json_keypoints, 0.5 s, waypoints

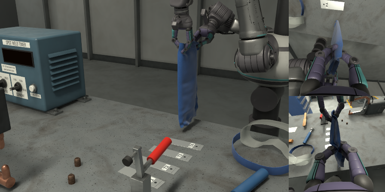R 170 281 1114, 8 88 -47, 100 -8 1, 0, tips 0 -4 98, 8 3 99, -8 3 98. L 172 373 1117, 2 -17 -98, 100 9 0, 0, tips 0 4 97, 8 -3 98, -8 -3 98. Camera -191 1132 1272, 51 -79 -33, -84 -54 -2
{"right": {"points": [160.9, 175.0, 1170.3, 160.5, 281.4, 1114.0, 180.4, 279.7, 1114.3], "thumb": [0.0, -3.7, 97.5], "index": [7.6, 3.2, 99.1], "middle": [-7.6, 3.2, 97.7]}, "left": {"points": [169.7, 393.3, 1235.4, 181.8, 373.4, 1117.3, 161.9, 371.7, 1117.2], "thumb": [0.0, 3.5, 97.2], "index": [7.6, -3.0, 98.0], "middle": [-7.6, -3.0, 97.9]}}

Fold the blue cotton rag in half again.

{"right": {"points": [161.2, 174.0, 1170.2, 160.8, 280.5, 1114.1, 180.8, 278.8, 1114.2], "thumb": [0.0, 14.8, 86.4], "index": [7.6, -13.2, 90.3], "middle": [-7.6, -10.0, 90.6]}, "left": {"points": [170.8, 393.5, 1234.7, 182.5, 373.8, 1116.5, 162.6, 372.2, 1116.5], "thumb": [0.0, -13.6, 87.3], "index": [7.6, 11.4, 90.1], "middle": [-7.6, 11.4, 90.0]}}
